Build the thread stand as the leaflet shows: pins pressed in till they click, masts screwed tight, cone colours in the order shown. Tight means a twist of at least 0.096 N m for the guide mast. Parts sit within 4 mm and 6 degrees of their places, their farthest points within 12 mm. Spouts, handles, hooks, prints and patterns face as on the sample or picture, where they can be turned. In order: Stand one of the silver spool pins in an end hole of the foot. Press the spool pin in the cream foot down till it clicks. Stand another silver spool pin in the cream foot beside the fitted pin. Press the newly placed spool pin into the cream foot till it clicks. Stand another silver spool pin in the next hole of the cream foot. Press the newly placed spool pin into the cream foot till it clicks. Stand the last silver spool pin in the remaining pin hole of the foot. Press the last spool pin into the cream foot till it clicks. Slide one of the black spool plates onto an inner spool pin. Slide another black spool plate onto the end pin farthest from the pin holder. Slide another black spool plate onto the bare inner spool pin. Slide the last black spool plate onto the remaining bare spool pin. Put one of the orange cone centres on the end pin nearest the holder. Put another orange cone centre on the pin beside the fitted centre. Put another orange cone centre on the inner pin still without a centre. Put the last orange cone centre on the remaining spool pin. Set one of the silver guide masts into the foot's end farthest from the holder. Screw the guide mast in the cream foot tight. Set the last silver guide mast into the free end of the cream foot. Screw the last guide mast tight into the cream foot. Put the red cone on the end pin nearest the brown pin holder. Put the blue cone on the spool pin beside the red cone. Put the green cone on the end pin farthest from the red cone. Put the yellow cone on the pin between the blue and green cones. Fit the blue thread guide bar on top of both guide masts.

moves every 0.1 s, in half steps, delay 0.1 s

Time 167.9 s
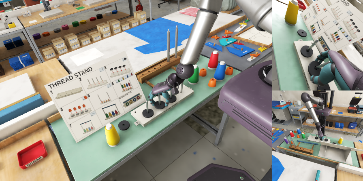C540 R512663412500600500405500530050t515513625i524578625m506578625r490543556l478542551e572532427

hold
Rt500514498
hold
Rt500511499i499495500m500495499
Rt500504500i500498500m500498500
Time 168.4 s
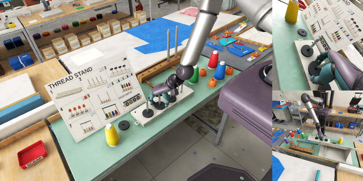C540 R512664412500600500405500530050t515513624i524578625m506578625r490543556l478542551e572533427

R502498498t500499500i500501500m500501500
Rt500497500i500503500m500503500
R502494498t500495500i500505500m500505500
R502480500t500491500i500511500m500512500r500498504l501498504
R500460498t500494500i500509500r500499504l500499503
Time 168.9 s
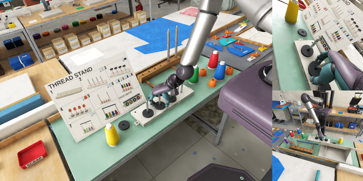C540 R512664412500600500405500530056t515509625i524581625m506580625r490543556l478542551e572533427

R494430496t500497500i500505500m500506500r500498507l501498506
R484406491500502502500r500500504l500500503
R465392480m500499500r500500504l500500503
R444394469500504500500r500500502l500500502
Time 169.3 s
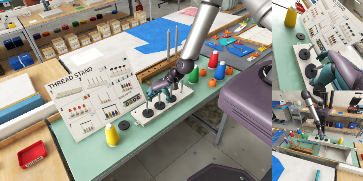C540 R511654412500600500405500531071t515504625i524589625m507590625r490541562l478540557e572523424

R418412455r500500502
R401434446500504500500
R389456442500504500500r500499501l501500501
R385470437500506500500r500499501
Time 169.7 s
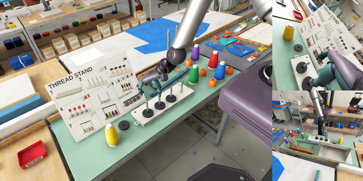C540 R499638405500600500405500533071t515504625i524589625m506589625r490541565l478540558e562507409

R383486437500506500500
R385506437500506500500r500500501
R397538444
R415570453500504502500
